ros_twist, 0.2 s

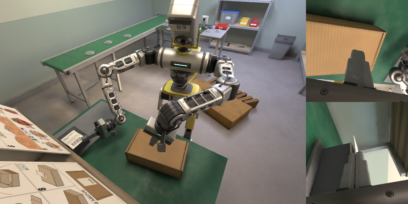R 610 -366 97, 86 -51 1, 0 1 100, 0. L 580 -4 200, 0 -34 -94, -1 -94 34, 0. Base. Camera 906 131 730, -70 -27 -66, -34 94 -3

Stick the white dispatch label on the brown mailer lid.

right_twist: {linear: {x: 0.000, y: 0.001, z: 0.079}, angular: {x: 0.00, y: 0.00, z: 0.00}}
right_gripper: {position: 0.000}
left_twist: {linear: {x: 0.000, y: 0.000, z: 0.000}, angular: {x: 0.00, y: 0.00, z: 0.00}}
left_gripper: {position: 0.000}
cmd_vel: {linear: {x: 0.000, y: 0.000}, angular: {z: 0.00}}
